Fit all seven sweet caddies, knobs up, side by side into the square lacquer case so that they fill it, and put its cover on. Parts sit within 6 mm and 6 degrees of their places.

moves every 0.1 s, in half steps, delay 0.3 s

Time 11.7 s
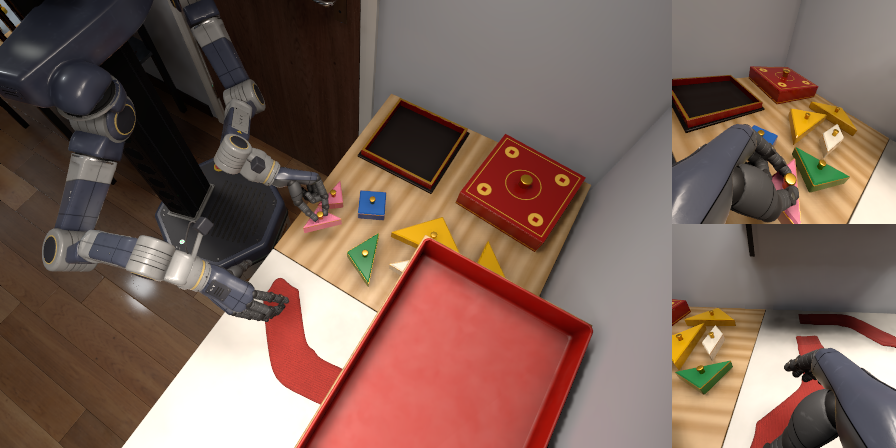C564 R452715323542582539568500427096t515488623i521606624m504606625r487607622l472604602e346711342 L482724370538563432413500451003t515466624i516441625m506456569r490459562l479460556e426727459

L584498560499530498500
L586498561499530498500
L587498562500532500500
L586498561500532500500
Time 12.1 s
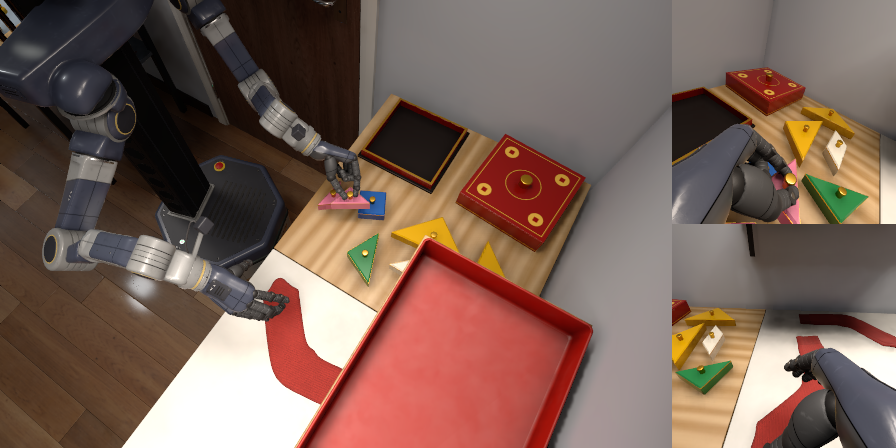C564 R452715323542582539568500427096t515488623i521606624m504606625r487607622l472604602e346711342 L500723383521563426404500473003t515466624i516441626m506456568r490459560l479460554e434733473

L586498561498530501500
L586498559500530500500
L584498560499530498500
L581506559500528500500
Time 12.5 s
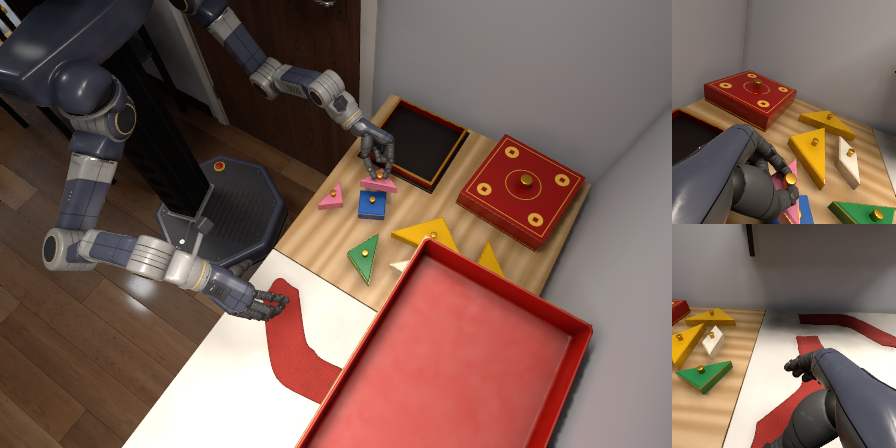C564 R452715323542582539568500427096t515488623i521606624m504606625r487607622l472604602e346711342 L518723396503563423400500496003t515466624i516441626m506456568r490459560l479460554e441732482

L576512555500526500500
L558516542499520498500
L537518528499512498500
L517510516
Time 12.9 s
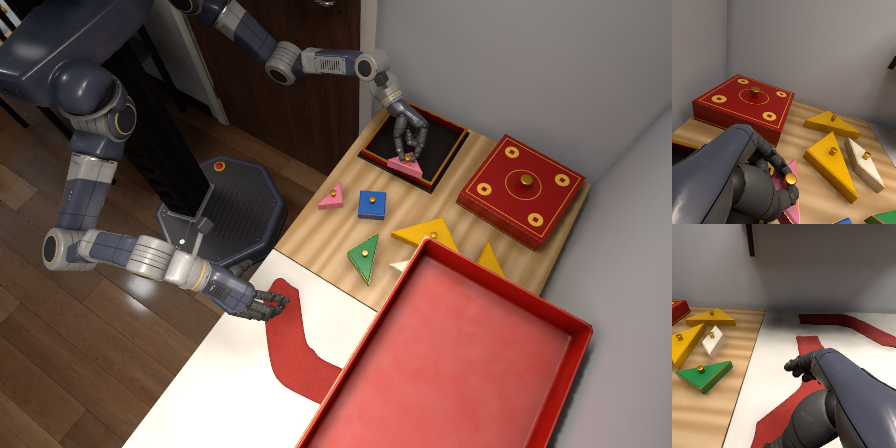C564 R452715323542582539568500427096t515488623i521606624m504606625r487607622l472604602e346711342 L536724409486563424402499517003t515466624i516441626m506456568r490459560l479460554e453724489

hold
hold
hold
L497514499
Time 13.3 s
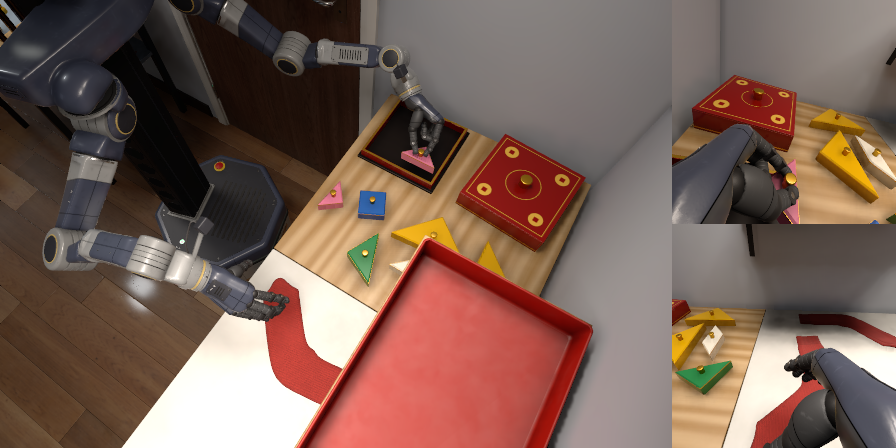C564 R452715323542582539568500427096t515488623i521606624m504606625r487607622l472604602e346711342 L543727414480563425403500525002t515466624i516441626m506456568r490459560l479460554e459717490

L496524497499500498500
L497524499
L498518501
L499518503
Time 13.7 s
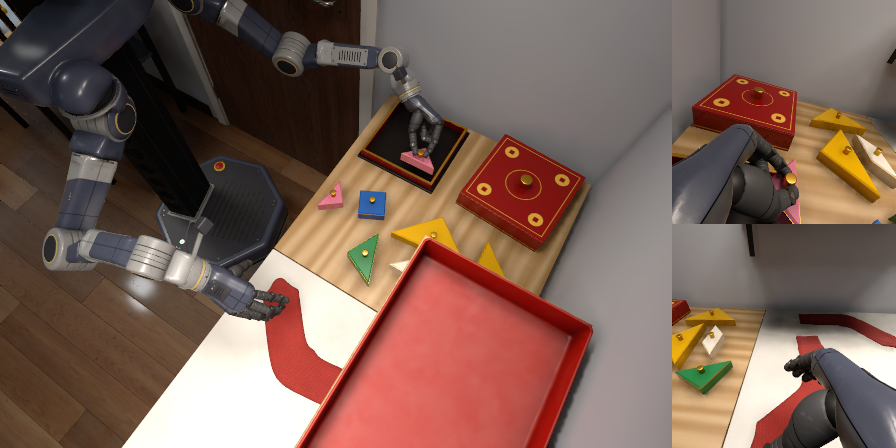C564 R452715323542582539568500427096t515488623i521606624m504606625r487607622l472604602e346711342 L543728414481563425403500525002t515466624i516441626m506456568r490459560l479460554e458717490

L497520504
L496520502
L497520499
L497520499
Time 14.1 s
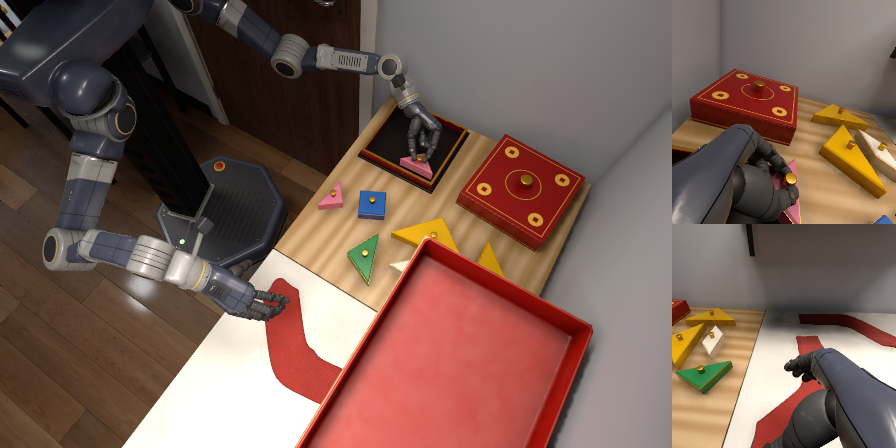C564 R452715323542582539568500427096t515488623i521606624m504606625r487607622l472604602e346711342 L543734413481563425403501525002t515466624i516441626m506456568r490459560l479460554e457719490

L497516499
L498508501
hold
hold
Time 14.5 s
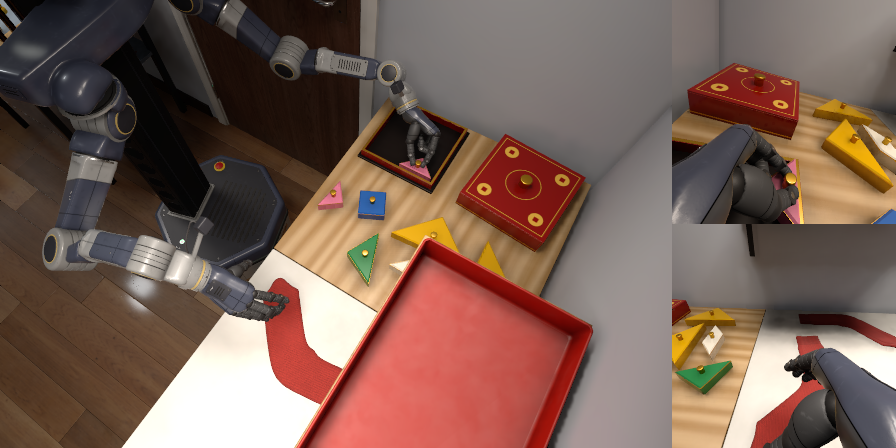C564 R452715323542582539568500427096t515488623i521606624m504606625r487607622l472604602e346711342 L543739413481563425403501525002t515466624i516441626m506456568r490459560l479460554e456720489

hold
Lt499497500i500503499
L496498502t499500500i499500500
Lt500502500i500498500
L498498501t500503500i500497500
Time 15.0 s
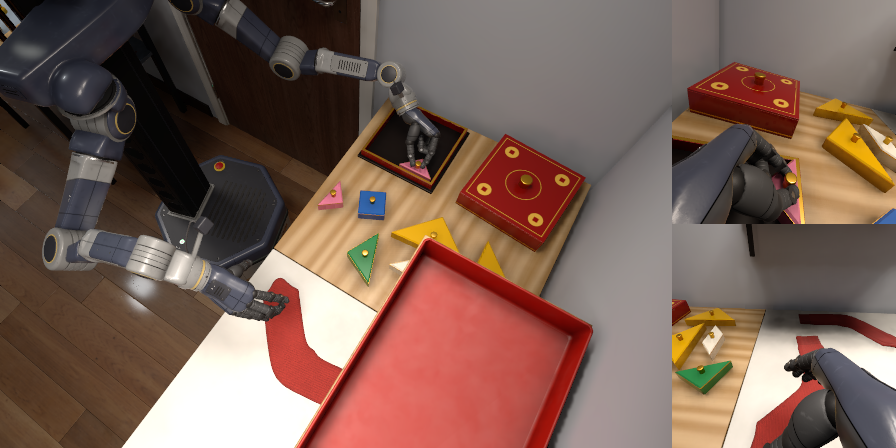C564 R452715323542582539568500427096t515488623i521606624m504606625r487607622l472604602e346711342 L543739413481563424403501525002t516466624i516441626m506456568r490459560l479460554e456720489

Lt500504500i500496500
L498492501t499508500i499492500m500500502r500500502l500500501
L496474502t499508500m500501503r500501503l500501502
L492454502500498500500t499504500i499496499m500501504r500502503l501502503e506494508
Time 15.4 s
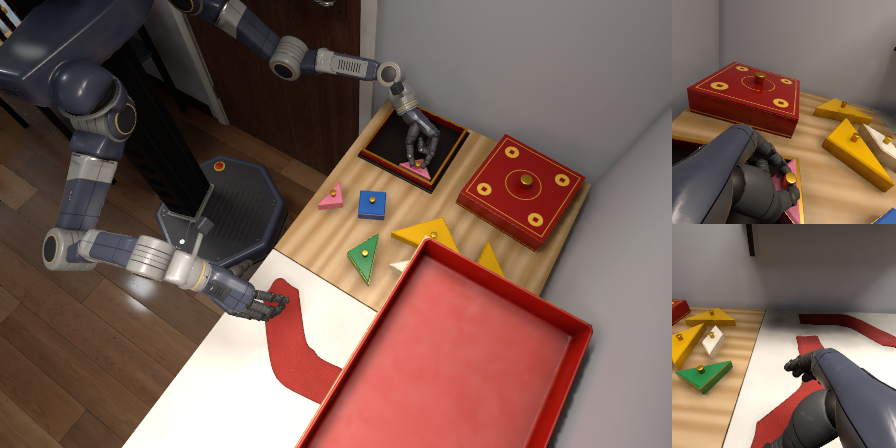C564 R452715323542582539568500427096t515488623i521606624m504606625r487607622l472604602e346711342 L543739413481563425403501525005t516468624i516439626m506456568r490459560l479460554e456720489

L464448496500492500500t499500500m500501503r500501503l501501504
L434452490503484501500t500498500m500500502l501501502
L407472483503476501500m500500502r500500502l500500502
L396488478503472501500r500500502
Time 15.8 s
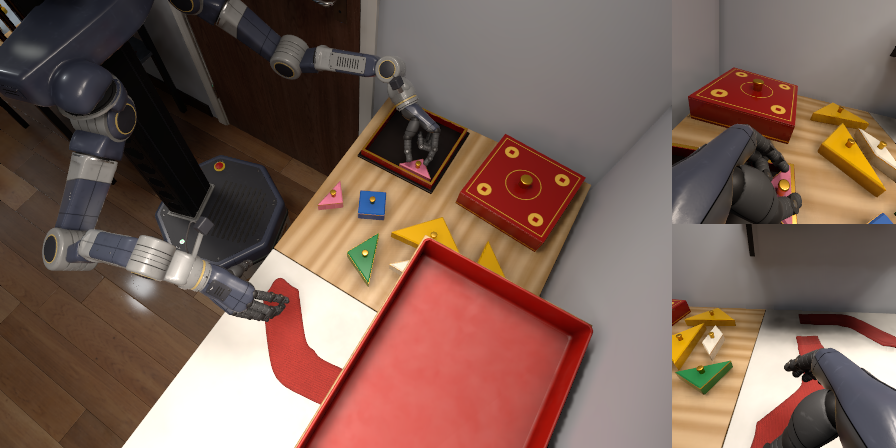C564 R452715323542582539568500427096t515488623i521606624m504606625r487607622l472604602e346711342 L542734412482563425403501524015t515475624i515433626m506457570r490460562l478461556e457720490

L391498478503472501500i500501500m500499502
L391500478503472501500r500499501
L391502479503472501500
L391502479503474501500
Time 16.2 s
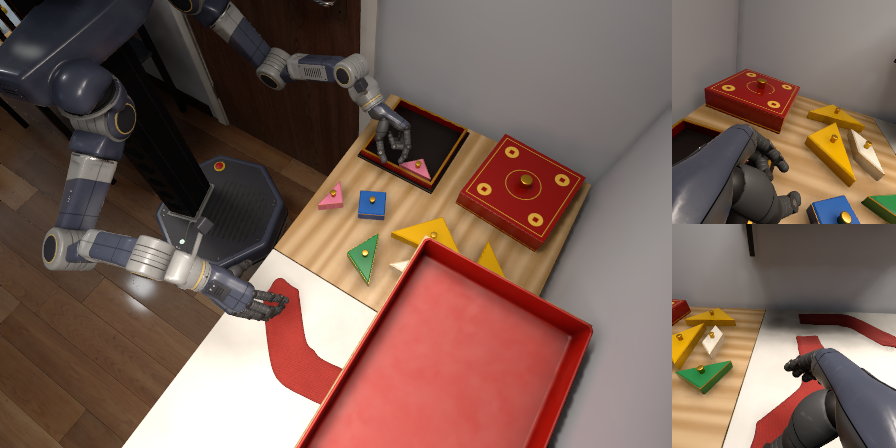C564 R452715323542582539568500427096t515488623i521606624m504606625r487607622l472604602e346711343 L522728408496565424400500505013t515473624i515432625m506457573r491461565l479461559e445732492

L394508479503476501500
L402516482501478502500
L422520485501484502500
L445520491503490501500
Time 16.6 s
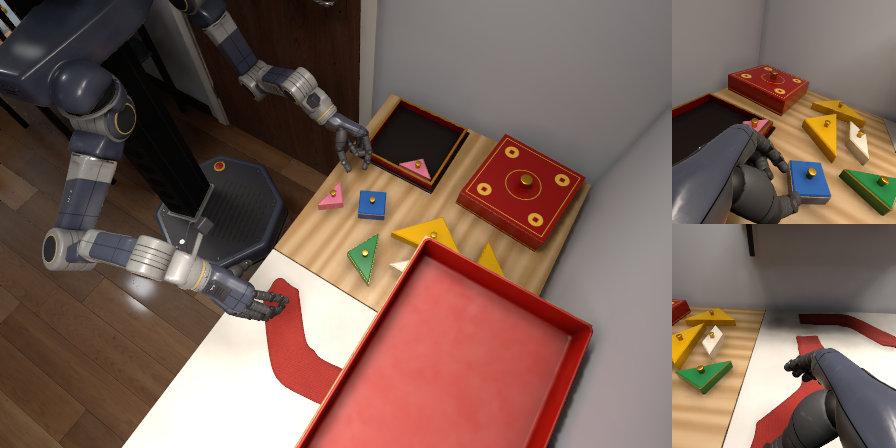C564 R452715323542582539568500427096t515488623i521606624m504606625r487607622l472604602e346711342 L502728404510566426401500487013t515473624i515433625m507456574r491460566l479461559e431741489

L470512495
L488504499500498500500
hold
hold
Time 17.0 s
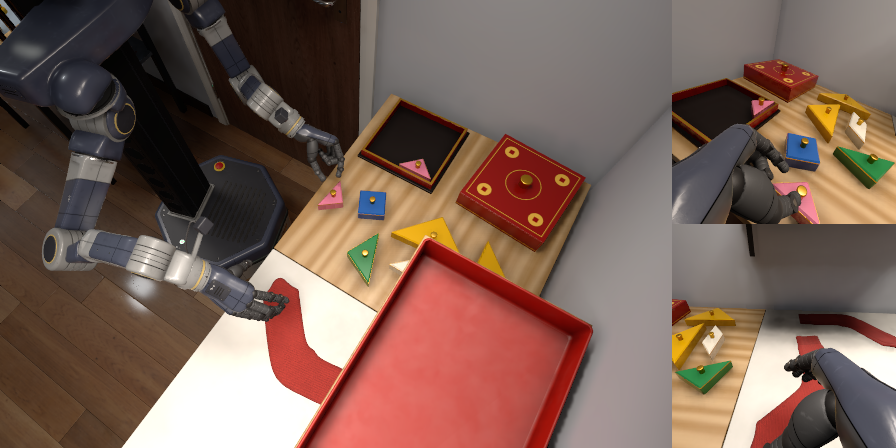C564 R452715323542582539568500427096t515488623i521606624m504606625r487607622l472604602e346711342 L486731400519567428403500474013t515473624i515433625m507456574r491460566l479461559e423744488

L504514491
L509530479
L507532476
L506526481501502502500
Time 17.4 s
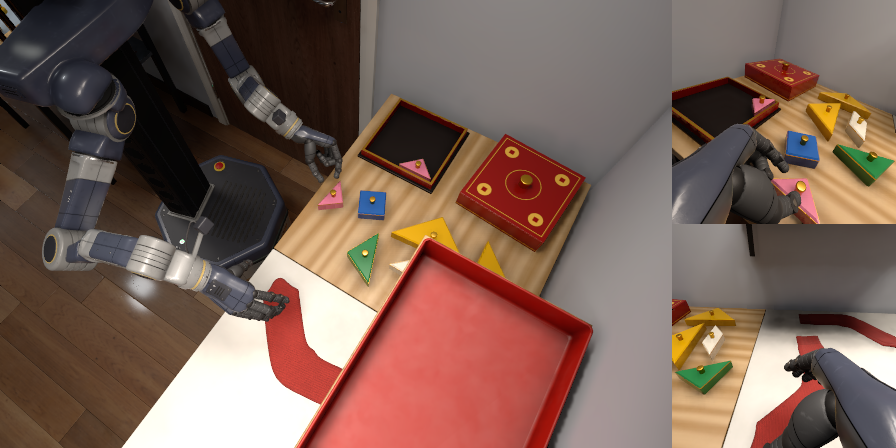C564 R452715323542582539568500427096t515488623i521606624m504606625r487607622l472604602e346711342 L484732400520567428404500473013t515473624i515433625m507456574r491460566l479461559e422744488

L504520486
L502514490500500500500
L500508496
hold
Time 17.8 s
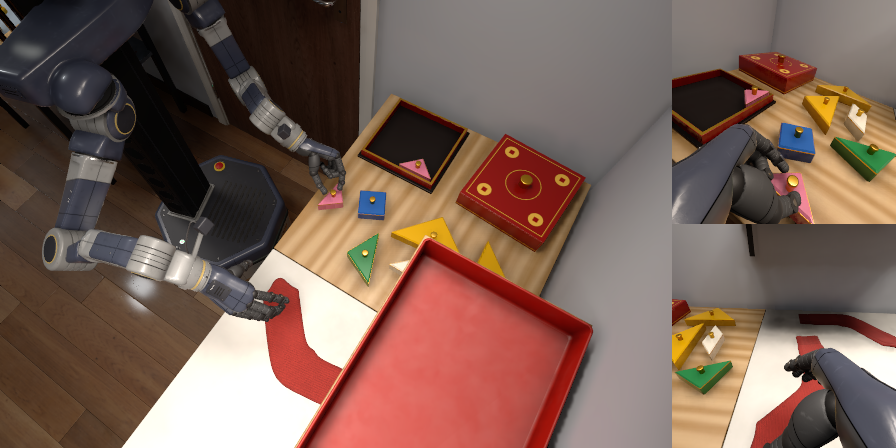C564 R452715323542582539568500427096t515488623i521606624m504606625r487607622l472604602e346711342 L486739394519567429403499474013t515473624i515433625m507456574r491460566l479461559e422744487

hold
Lt500496500i500504500
Lt500495500
Lt500495500i500505500
Lt500495500i501505500
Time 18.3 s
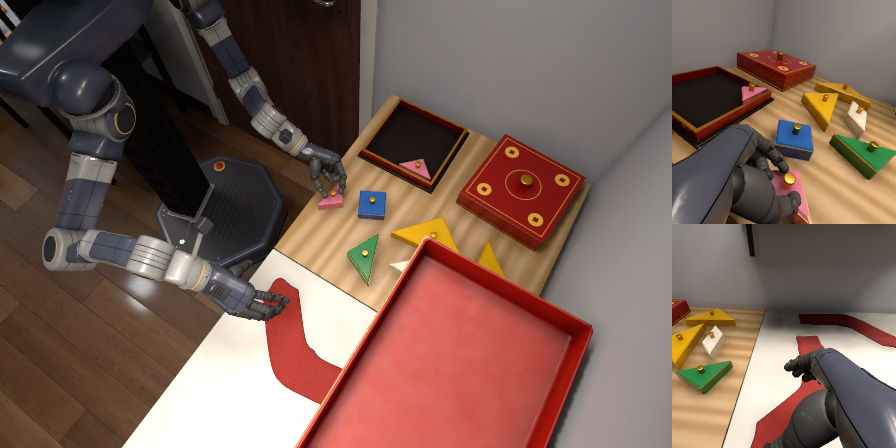C564 R452715323542582539568500427096t515488623i521606624m504606625r487607622l472604602e346711342 L487741393519567429404499474013t515473624i515433625m507456574r491460566l479461559e422744487

Lt500496500i501505500
Lt500496500i501505500
Lt500498499i500502499
Lt500496498i500503498m500500498r499500498l500499499
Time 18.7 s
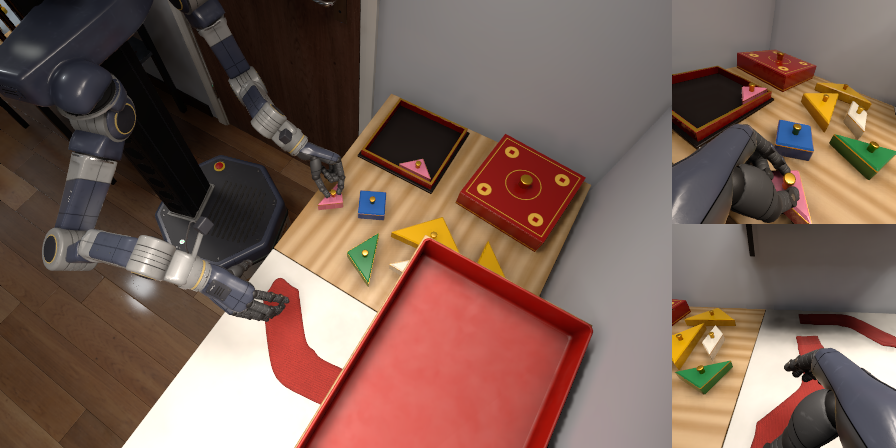C564 R452715323542582539568500427096t515488623i521606624m504606625r487607622l472604602e346711342 L487741393519567429404499474005t515467625i516439625m507456574r491460566l479461559e422744487

L498494501m500500497r500500497l500499498
L499472503t501494499i501505499l501500497
L503446505m500500497r500500497l500500498
L516426517500498500500t501495499m500500497l500500498e534482482
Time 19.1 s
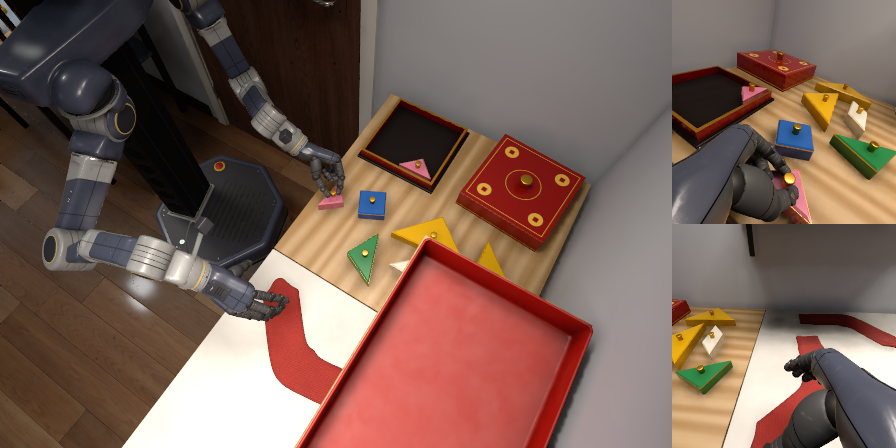C564 R452715323542582539568500427096t515488623i521606624m504606625r487607622l472604602e346711342 L487741393519568429404499474003t515466624i516440625m507456574r490460565l479461559e422744487

L531420533m500500497r499499498e540480486
L551442554500496500500
L569470570500496500500
L574488576500496500500
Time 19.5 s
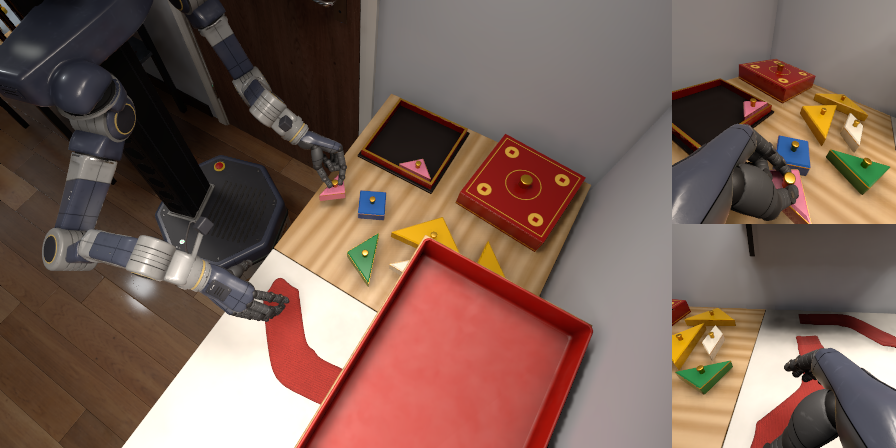C564 R452715323542582539568500427096t515488623i521606624m504606625r487607622l472604602e346711342 L488731394520567429404500473002t515465624i516440625m507456570r490460562l479461556e426741484

L577496577499496498500i500506499
L577500577499494498500m500500499r500499499l501499499
L577500577500494500500
L575498578500494500500i501506498
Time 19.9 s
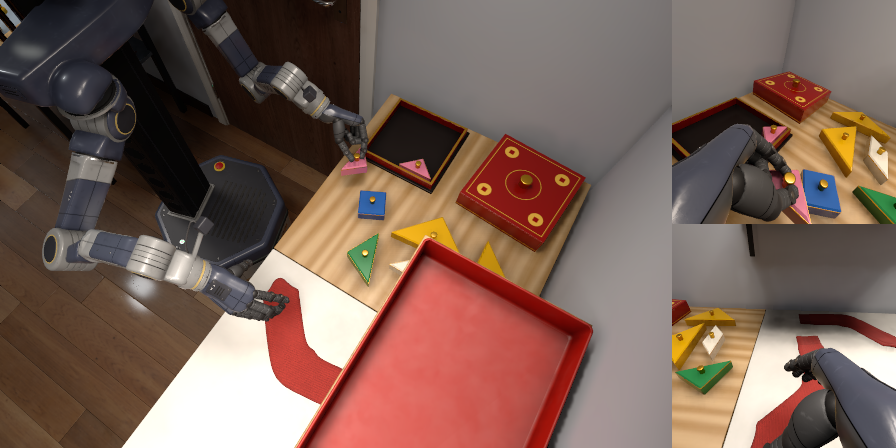C564 R452715323542582539568500427096t515488623i521606624m504606625r487607622l472604602e346711342 L504723410522567430405500470002t515466624i516440625m507456569r490459561l478460555e432740486

L575498578500494500500
L573504574500496500500
L569510570499496498500e522492525
L555518557499496498500
